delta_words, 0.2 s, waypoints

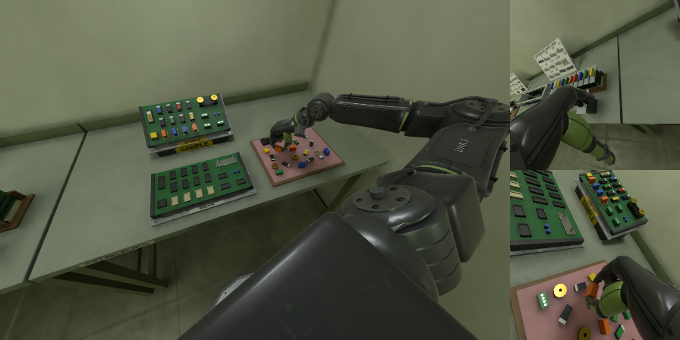R 94 460 489, 1 100 -1, -85 1 53, 11, tips 15 29 124, 15 67 125, 6 44 70, -10 40 62, -21 40 56. L -553 261 33, 1 100 0, 74 -1 -67, 96, tips 15 12 123, 21 -106 124, 4 -106 125, -13 -107 122, -28 -104 102. Base. Head -36 51. Camera 524, 0 77 63, 100 0 0

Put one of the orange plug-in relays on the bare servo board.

R left 44 up 19 near 31 tipnear 1 cw 6 close 11t501511497i501489497m500500497r500500497l500500498 L near 1 tipaway 0 B500500500
